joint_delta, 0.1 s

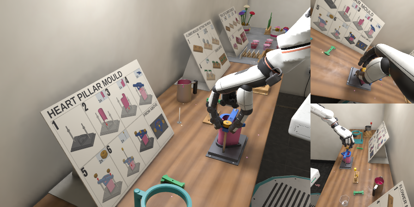R joints -77 10 115 -63 64 85, 297 471 135, 1 -1 -100, 100 4 1, 24, tips 28 49 175, 34 91 178, 9 96 179, -14 57 94, -30 55 85. Torso joints 426. Base. Camera 25 1139 560, 56 -69 -46, -77 -63 0

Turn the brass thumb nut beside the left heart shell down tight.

R506482522504492499505t494493501i500500500m500496499r500500499l500500500 B500500500
